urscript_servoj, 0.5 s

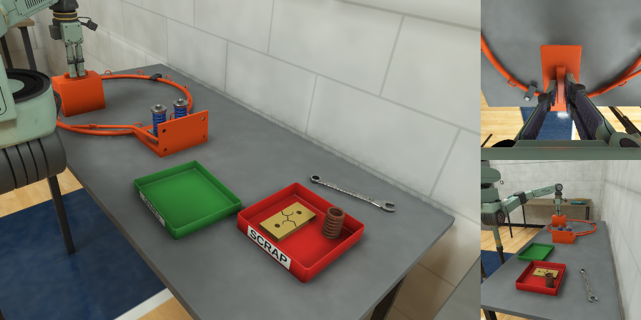R joints -94 102 85 60 82 101 33, 518 571 132, 0 0 -100, -1 -100 0, 13. Torso joints 610. Base. Camera 150 -565 536, 59 60 -54, 74 -67 7
servoj([-1.6331, 1.7854, 1.4823, 1.0449, 1.4253, 1.7553, 0.5714])
rq_move(226)
set_torso([0.610])
set_base([0.000, 0.000, 0.0000])

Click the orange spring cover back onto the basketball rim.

servoj([-1.6030, 1.8661, 1.4453, 0.9951, 1.3830, 1.8346, 0.5705])
rq_move(255)
set_base([0.000, 0.000, 0.0001])
